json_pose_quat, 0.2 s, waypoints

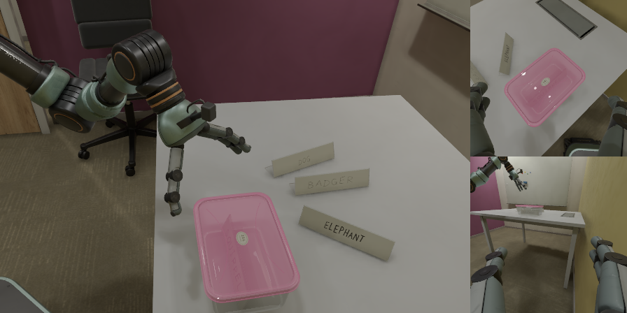R 483 -350 52, 48 88 -7, 88 -47 9, 126, tips 0 -75 146, 12 74 147, -12 74 147. L 615 375 221, 57 4 -82, 0 -100 -5, 126, tips 0 95 132, 12 -94 134, -12 -94 134. Camera 912 -24 652, -43 67 -61, 83 56 3
{"right": {"position": [0.483, -0.350, 0.052], "rotation": [0.322, -0.612, -0.401, -0.601], "gripper": 0.126, "thumb": [0.000, -0.075, 0.146], "index": [0.012, 0.074, 0.147], "middle": [-0.012, 0.074, 0.147]}, "left": {"position": [0.615, 0.375, 0.221], "rotation": [0.023, -0.954, 0.008, -0.299], "gripper": 0.126, "thumb": [0.000, 0.095, 0.132], "index": [0.012, -0.094, 0.134], "middle": [-0.012, -0.094, 0.134]}}

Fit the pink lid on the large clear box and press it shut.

{"done": true}
